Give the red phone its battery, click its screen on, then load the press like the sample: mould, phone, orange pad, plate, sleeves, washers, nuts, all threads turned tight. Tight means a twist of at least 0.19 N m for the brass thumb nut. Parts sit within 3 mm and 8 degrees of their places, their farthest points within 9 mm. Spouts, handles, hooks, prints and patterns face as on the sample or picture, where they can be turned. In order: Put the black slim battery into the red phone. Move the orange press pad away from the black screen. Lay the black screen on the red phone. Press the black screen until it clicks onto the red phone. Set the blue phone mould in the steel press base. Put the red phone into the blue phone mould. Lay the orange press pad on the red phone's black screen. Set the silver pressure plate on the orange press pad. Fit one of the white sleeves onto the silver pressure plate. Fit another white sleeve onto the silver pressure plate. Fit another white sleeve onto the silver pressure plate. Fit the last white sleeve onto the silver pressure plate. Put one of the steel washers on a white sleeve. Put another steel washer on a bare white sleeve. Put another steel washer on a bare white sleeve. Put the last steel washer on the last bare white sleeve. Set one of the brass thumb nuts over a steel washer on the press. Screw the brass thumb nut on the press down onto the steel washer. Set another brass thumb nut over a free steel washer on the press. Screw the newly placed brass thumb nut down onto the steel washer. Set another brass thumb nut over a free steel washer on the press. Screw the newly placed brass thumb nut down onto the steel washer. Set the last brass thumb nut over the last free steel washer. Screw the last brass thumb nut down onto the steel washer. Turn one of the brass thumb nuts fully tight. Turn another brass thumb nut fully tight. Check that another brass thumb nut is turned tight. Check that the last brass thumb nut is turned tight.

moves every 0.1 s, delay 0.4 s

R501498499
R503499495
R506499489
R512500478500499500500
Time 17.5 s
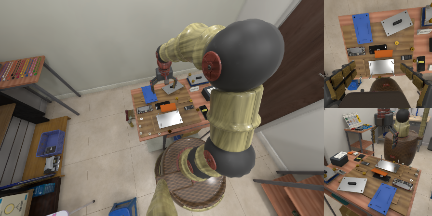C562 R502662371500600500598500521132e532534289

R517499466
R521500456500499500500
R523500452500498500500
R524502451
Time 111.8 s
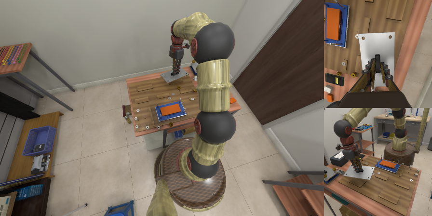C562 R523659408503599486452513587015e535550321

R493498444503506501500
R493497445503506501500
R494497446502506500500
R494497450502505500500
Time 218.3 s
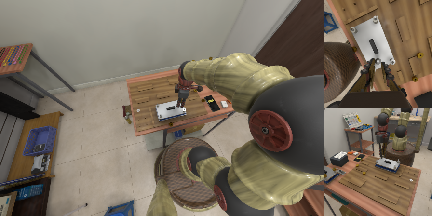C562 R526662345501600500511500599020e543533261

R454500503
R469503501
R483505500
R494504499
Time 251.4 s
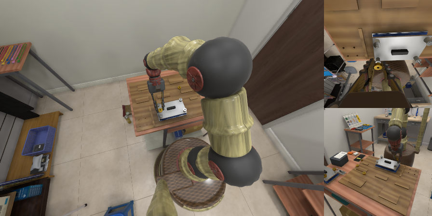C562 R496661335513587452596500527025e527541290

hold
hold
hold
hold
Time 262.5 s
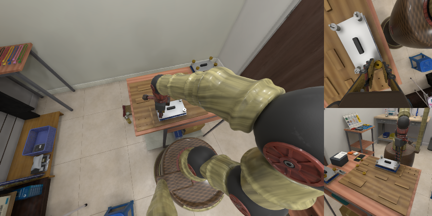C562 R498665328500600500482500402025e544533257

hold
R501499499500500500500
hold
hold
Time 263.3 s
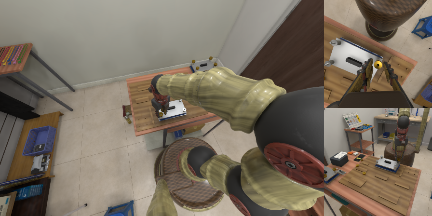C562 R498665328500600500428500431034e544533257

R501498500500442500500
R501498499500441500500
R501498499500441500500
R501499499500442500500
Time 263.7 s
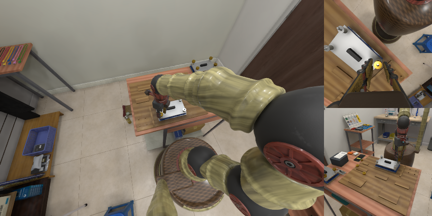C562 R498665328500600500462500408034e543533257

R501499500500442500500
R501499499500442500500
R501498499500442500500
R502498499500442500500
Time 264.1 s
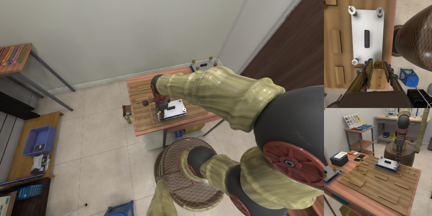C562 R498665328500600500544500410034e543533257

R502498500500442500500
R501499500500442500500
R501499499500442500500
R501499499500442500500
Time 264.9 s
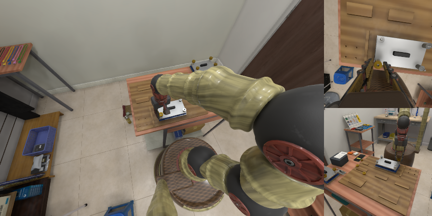C562 R498665328500600500585500552034e543533258

R501498500500442500500
R501498499500442500500
R501498500500442500500
R501499499500442500500
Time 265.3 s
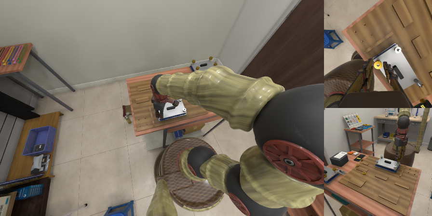C562 R498665328500600500519500598034e543533258

R501499499500442500500
R501499499500442500500
R502499499500442500500
R502498499500442501500
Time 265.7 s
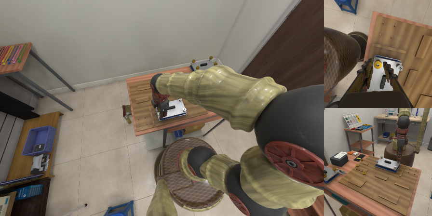C562 R498664328500600500440500580034e543533257

R501498499500445501500
R501498500500465500500
R501499500500486500500
hold
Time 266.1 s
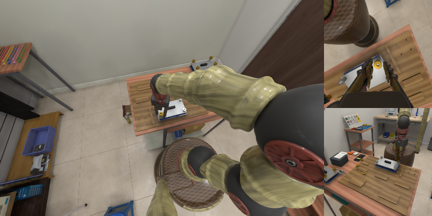C562 R498664328500600500400500509034e543532257

R501499499500500500484
hold
hold
hold
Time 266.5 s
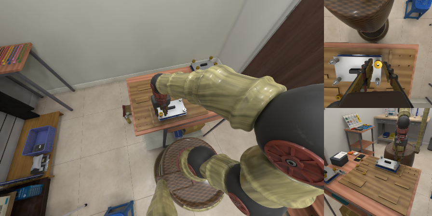C562 R498664328500600500405500467034e543532257

hold
hold
hold
hold
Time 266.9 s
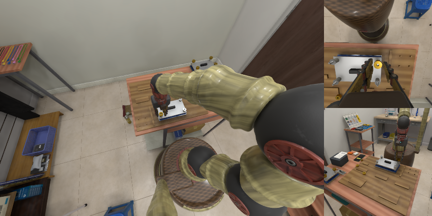C562 R498664328500600500405500468033e543532258

hold
R502499499501500500490
hold
hold
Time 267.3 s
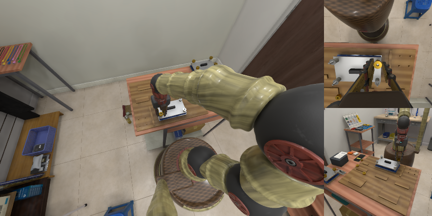C562 R498664328500600500405500468026e543532258

R502499499500504500500
R502499499500523500500
R502499499500544500500
R502499499500556500500
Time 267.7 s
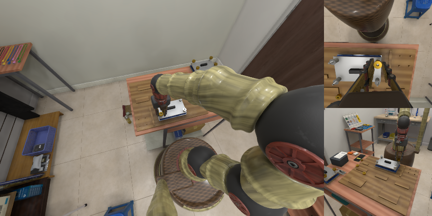C562 R498664328500600500405500468025e544532257

R502499499500559500500
R501499499500559500500
R501499499500558500500
R501499499500558501500
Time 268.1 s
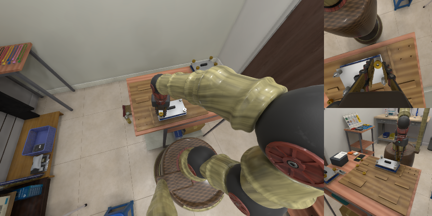C562 R498664328500600500400500508025e544532257

R501499499500558501500
R501499499500558500500
R501499499500558500500
R501499499500559500500
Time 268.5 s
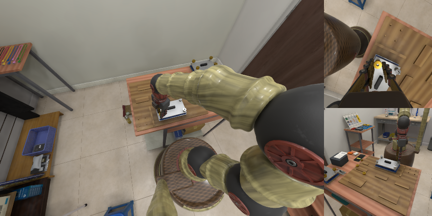C562 R498664328500600500440500580025e543532257

R500499499500559500500
R500499499501558500500
R500499499501558500500
R500499499501558501500
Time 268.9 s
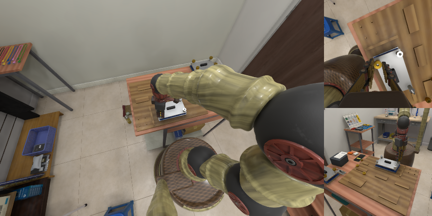C562 R498664328500600500519500598025e543532258

R500499499501558501500
R500499499500558500500
R500499500500558500500
R500499500500558500500
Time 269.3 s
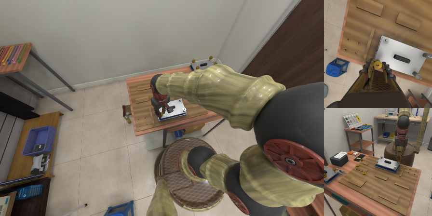C562 R498664328500600500586500552025e543532258

R500498500500558500500
R500498500501558500500
R500498500501559500500
R501498500500559500500
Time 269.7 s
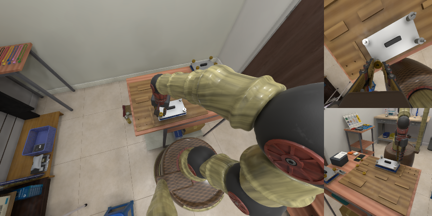C562 R498664328500600500596500472025e543532258

R501498500500558501500
R501498500501558500500
R501498500500558500500
R501498500500558500500
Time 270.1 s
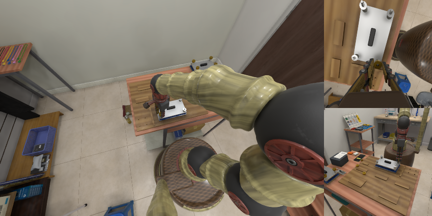C562 R498664328500600500543500410025e543532258

R501498500501554500510
R501498500501535500508
R502498500500514500500
hold
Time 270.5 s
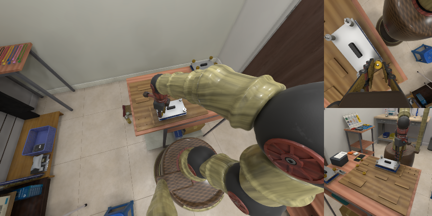C562 R498664328500600500462500408025e543532258

R501499499
hold
hold
hold
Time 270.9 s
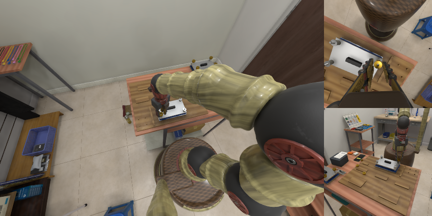C562 R498664328500600500427500431032e543532258

R501499499501477500500
R501499499500454500500
R501498499500442500500
R501498500500442500500
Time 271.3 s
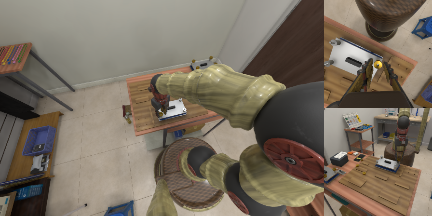C562 R498664328500600500428500431033e543532258

R502499499500442500500
R502499499500442500500
R501498499500442500500
R501498500500442500500
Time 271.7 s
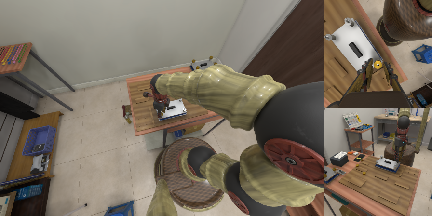C562 R498664328500600500482500402033e543532258

R501499500500442500500
R501499500500442500500
R501498499500442500500e500502501
R501498499500442500500
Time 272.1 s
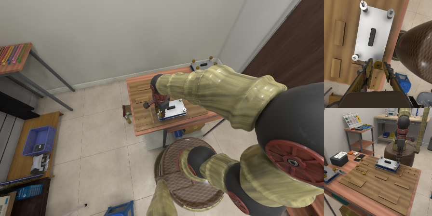C562 R498664328500600501561500421033e543532258

R501498499500442500500
R501498499500442500500
R501499499500441500500
R501499500500441500500
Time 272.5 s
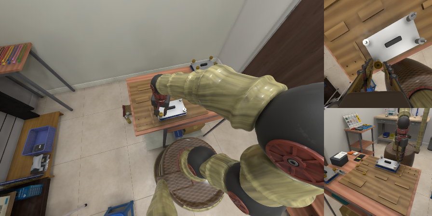C562 R498664328500600500600500492033e543532258

R502499500500442500500
R501498499500442500500
R501499499500442500500
R501499499501442500500
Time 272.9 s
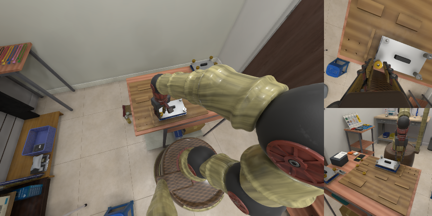C562 R498664328500600500573500569033e543532257

R501499500501442500500
R501498499500442500500
R501498499500442500500
R501498499500442500500
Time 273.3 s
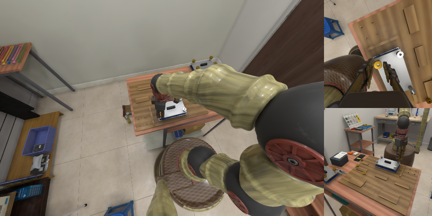C562 R498664328500600500498500600033e543532258

R501499499500442500500
R501499500500442500500
R501499500500442500500
R501498499500446500500
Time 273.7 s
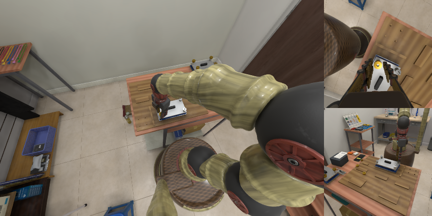C562 R498664328500600500425500566033e543532258

R501498499500465500500
R502498499500486501500
hold
R501499499500500500485
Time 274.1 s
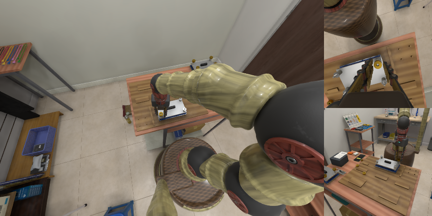C562 R498664328500600500401500489033e543532258

hold
hold
hold
hold
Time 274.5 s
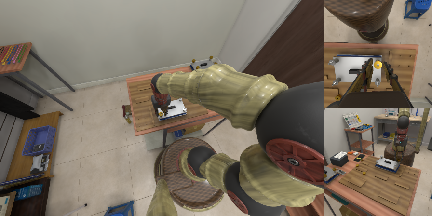C562 R498664328500600500405500468033e543532258

hold
hold
hold
hold
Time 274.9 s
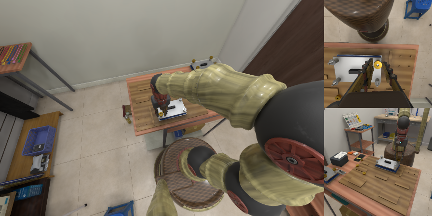C562 R498664328500600500405500468028e543532258

R501499500501500500490
hold
hold
R501499500500504500500
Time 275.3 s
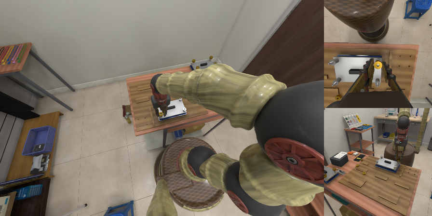C562 R498664328500600500405500468025e543532258

R501499500500523500500
R501499500500544500500
R501499500500556500500
R501499500500559500500
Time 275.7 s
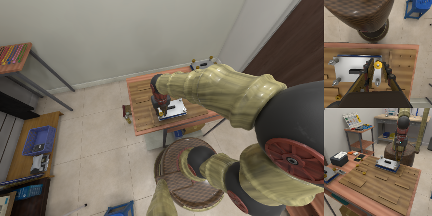C562 R498664328500600500405500468025e543532258

R501499500500559500500
R501499500501559500500
R501499500501559500500
R501499500500559500500
